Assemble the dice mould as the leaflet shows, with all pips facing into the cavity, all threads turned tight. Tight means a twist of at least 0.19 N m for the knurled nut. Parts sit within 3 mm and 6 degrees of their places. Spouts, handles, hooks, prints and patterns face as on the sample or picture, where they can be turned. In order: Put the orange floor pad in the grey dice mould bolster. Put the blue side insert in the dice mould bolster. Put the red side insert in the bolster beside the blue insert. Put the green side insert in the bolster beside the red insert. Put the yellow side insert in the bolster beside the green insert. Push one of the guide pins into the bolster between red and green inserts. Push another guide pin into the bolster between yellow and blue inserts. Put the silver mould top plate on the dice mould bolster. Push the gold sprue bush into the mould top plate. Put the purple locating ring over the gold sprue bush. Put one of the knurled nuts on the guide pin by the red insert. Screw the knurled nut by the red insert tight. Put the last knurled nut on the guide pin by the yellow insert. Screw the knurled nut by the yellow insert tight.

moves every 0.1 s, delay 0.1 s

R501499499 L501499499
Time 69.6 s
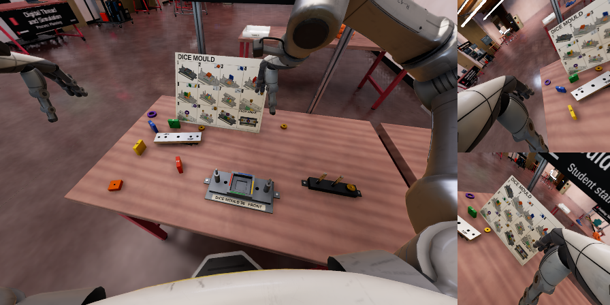C550 R531561355500600500489500599104t509490633i525612635m507613635r489613631e618533323 L393558343500600500511500401104t509510633i525388635m507387635r489387631e352552254

R505501497
R510503495
R519506491
R528509487
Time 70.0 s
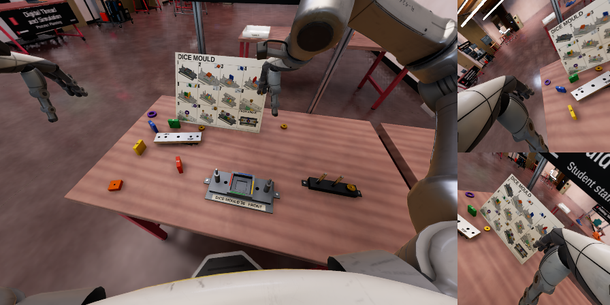C550 R534562354500600500489500599104t509490633i525612635m507613635r489613631e620534321 L393559343500600500511500401104t509510633i525388635m507387635r489387631e352552254

R536512484
R543514481
R546515480
R548516479
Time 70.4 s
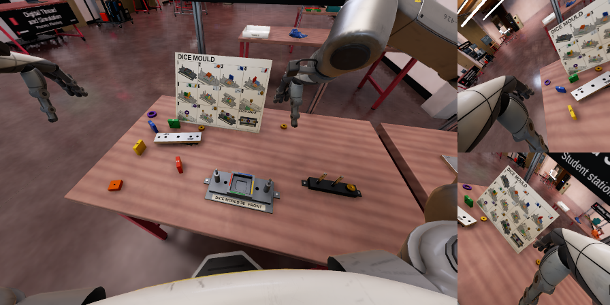C550 R551569346500600500489500599104t509490633i525612635m507613635r489613631e638535303 L393558343500600500511500401104t509510633i525388635m507387635r489387631e352552254

R548517479
R548517478
R547517478
R547517478
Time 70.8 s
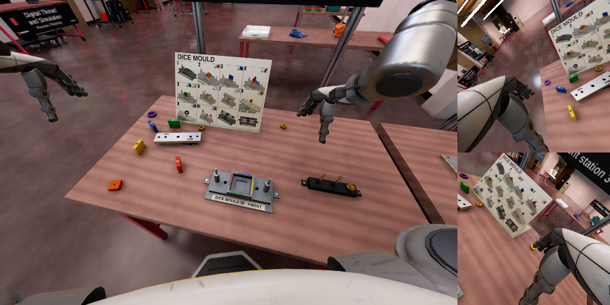C550 R569575339500600500489500599104t509490633i525612635m507613635r489613631e650530281 L393558343500600500511500401104t509510633i525388635m507387635r489387631e352552254

R546517479
R544517481
R538517484
R530518487e488477471
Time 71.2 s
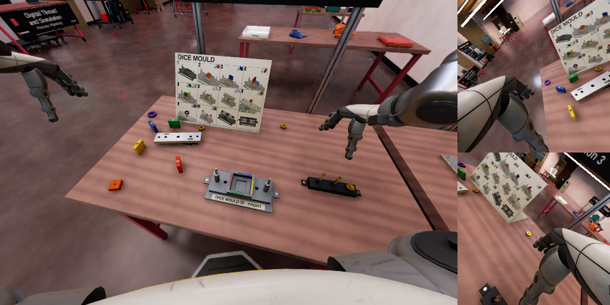C550 R587583332500600500489500599104t509490633i525612635m507613635r489613631e649508250 L393558343500600500511500401104t509510633i525388635m507387635r489387631e352552254

R521516491e495491485
R511513495
R505507497
R501503498
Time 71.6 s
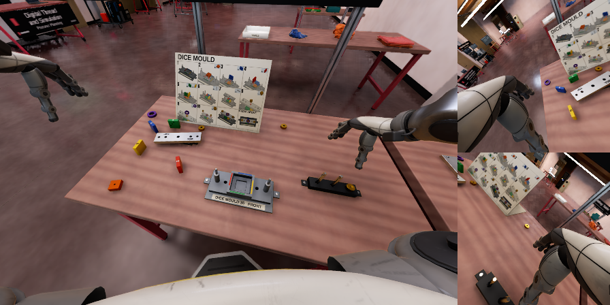C550 R595589328500600500489500599104t509490633i525612635m507613635r489613631e646501241 L393558343500600500511500401104t509510633i525388635m507387635r489387631e352552254

hold
hold
hold
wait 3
R500498499
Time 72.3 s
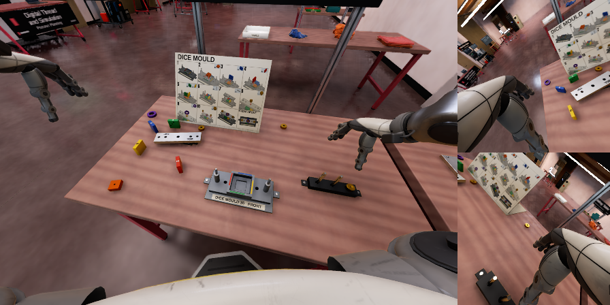C550 R595590328500600500489500599104t509490633i525612635m507613635r489613631e646501242 L393558343500600500511500401104t509510633i525388635m507387635r489387631e352552254

hold
hold
hold
R500497499 L500496499
R500490499e500491501 L500490498e500491501
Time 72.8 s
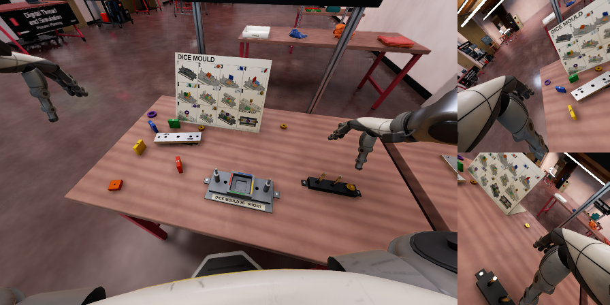C550 R595589328500600500489500599104t509490633i525612635m507613635r489613631e646501241 L393558343500600500511500401104t509510633i525388635m507387635r489387631e352552254

R501482498e500483500 L500481498e500483501
R501475498e500478499 L500474499e500477502
R500474498e500479499 L500474499e501478503
R500476499e500480501 L500477499e501479502
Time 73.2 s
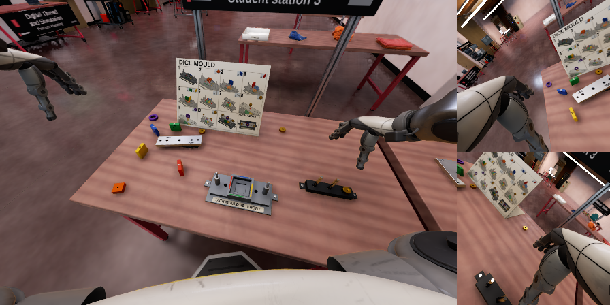C550 R595588328500600500489500599104t509490633i525612635m507613635r489613631e645502241 L393557343500600500511500401104t509510633i525388635m507387635r489387631e352553255

R500480500e501481502 L500480499e500481501
R500482500e501482503 L500482499e500482501
R500483499e502483503 L500483499e500483500
R501488498e503486504 L500488499e500487499
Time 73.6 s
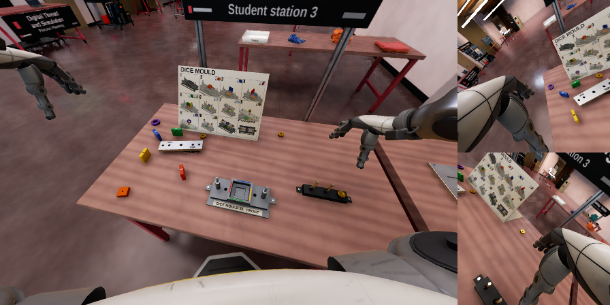C550 R595588328500600500489500599104t509490633i525612635m507613635r489613631e645501240 L393557343500600500511500401104t509510633i525388635m507387635r489387631e352552255

hold
R500500499
hold
hold
